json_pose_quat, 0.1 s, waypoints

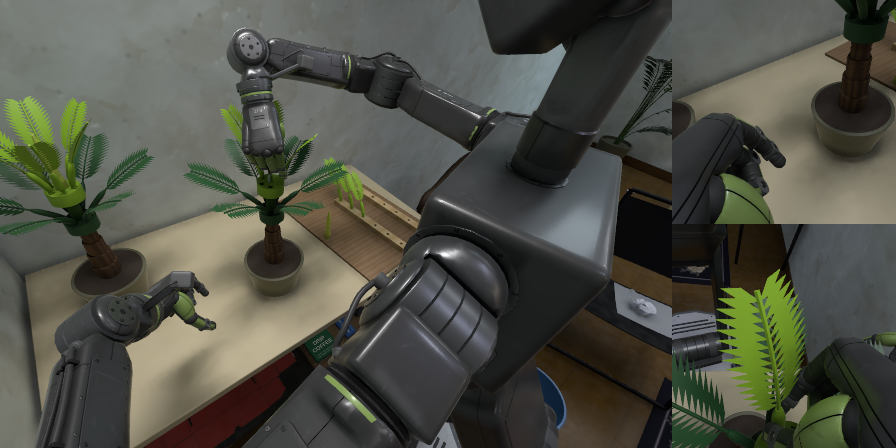R 438 -1 375, -4 -28 -96, -69 70 -18, 0, tips 16 36 124, 16 57 125, 6 45 63, -10 43 56, -22 41 51. L 395 253 208, -23 -44 -87, -88 47 -1, 40, tips 15 -9 124, 15 -85 125, 7 -43 74, -10 -40 66, -21 -39 59. Base. Camera 28 416 745, 40 -64 -66, -80 -60 9
{"right": {"position": [0.438, -0.001, 0.375], "rotation": [0.070, 0.368, -0.919, 0.125], "gripper": 0.000, "thumb": [0.016, 0.036, 0.124], "index": [0.016, 0.057, 0.125], "middle": [0.006, 0.045, 0.063], "ring": [-0.010, 0.043, 0.056], "little": [-0.022, 0.041, 0.051]}, "left": {"position": [0.395, 0.253, 0.208], "rotation": [0.220, 0.494, -0.830, 0.137], "gripper": 0.040, "thumb": [0.015, -0.009, 0.124], "index": [0.015, -0.085, 0.125], "middle": [0.007, -0.043, 0.074], "ring": [-0.010, -0.040, 0.066], "little": [-0.021, -0.039, 0.059]}, "base": [0.000, 0.000, 0.000]}

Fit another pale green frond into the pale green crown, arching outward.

{"right": {"position": [0.440, -0.001, 0.371], "rotation": [0.075, 0.368, -0.919, 0.122], "thumb": [0.017, 0.053, 0.118], "index": [0.019, 0.039, 0.118], "little": [-0.021, 0.041, 0.052]}, "left": {"position": [0.396, 0.252, 0.208], "rotation": [0.222, 0.492, -0.832, 0.133], "thumb": [0.015, -0.008, 0.124]}}
